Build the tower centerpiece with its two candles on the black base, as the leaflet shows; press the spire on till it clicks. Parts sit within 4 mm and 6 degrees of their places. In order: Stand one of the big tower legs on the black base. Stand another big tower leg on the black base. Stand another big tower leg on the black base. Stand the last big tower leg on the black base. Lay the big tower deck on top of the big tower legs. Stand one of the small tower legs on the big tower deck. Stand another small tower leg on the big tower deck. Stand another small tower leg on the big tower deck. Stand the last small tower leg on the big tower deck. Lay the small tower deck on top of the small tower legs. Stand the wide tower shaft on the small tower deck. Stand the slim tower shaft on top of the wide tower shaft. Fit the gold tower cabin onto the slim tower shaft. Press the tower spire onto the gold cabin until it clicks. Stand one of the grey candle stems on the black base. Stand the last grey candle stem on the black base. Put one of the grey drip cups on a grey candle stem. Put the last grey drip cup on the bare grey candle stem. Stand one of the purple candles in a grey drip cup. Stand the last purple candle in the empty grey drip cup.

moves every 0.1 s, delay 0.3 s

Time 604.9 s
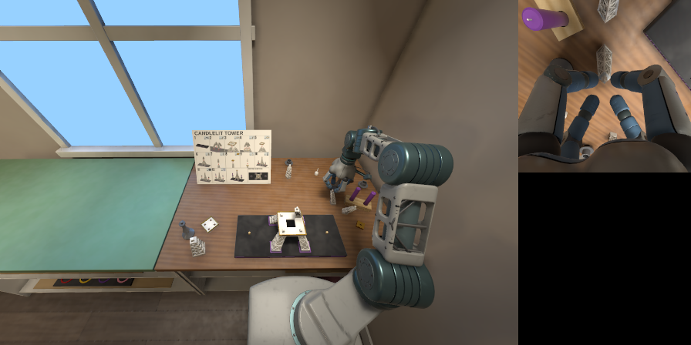C545 R592662385500600500400500503029t500476658i524500657m500524658r476500658e584566320 E500545

R500509500
R500505500
hold
hold
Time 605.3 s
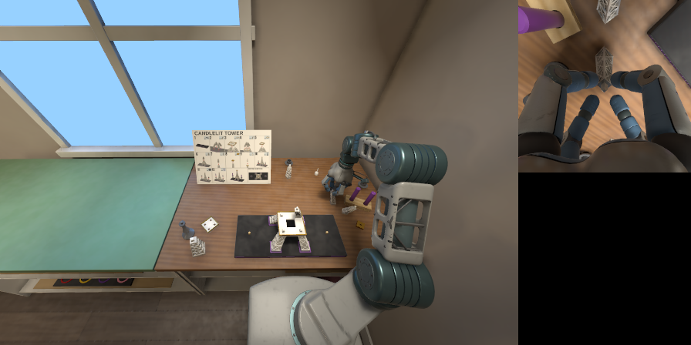C545 R592667385500600500400500503029t500476658i524500657m500524658r476500658e584568322 E500545

Rt500505500i495500500m500495500r505500500
hold
Rt500505500i495500500m500495500r505500500
Rt500505500i495500500m500495500r505500500
Rt500505500i495500500m500495500r505500500
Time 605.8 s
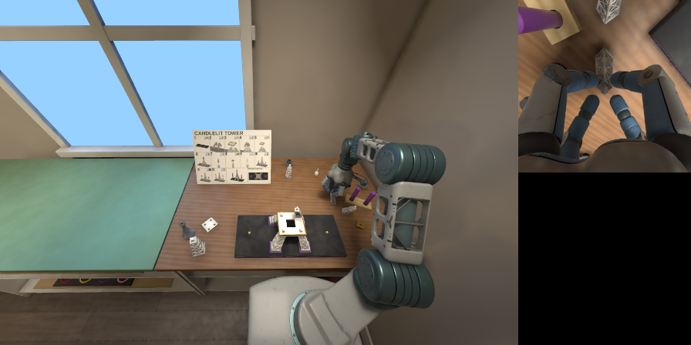C545 R592667385500600500400500503025t500478658i522500657m500522658r478500658e584568322 E500545

Rt500505500i495500500m500495500r505500500
Rt500505500i495500500m500494500r506500500
Rt500505500i495500500m500494500r506500500
Rt500506500i495500500m500494500r506500500
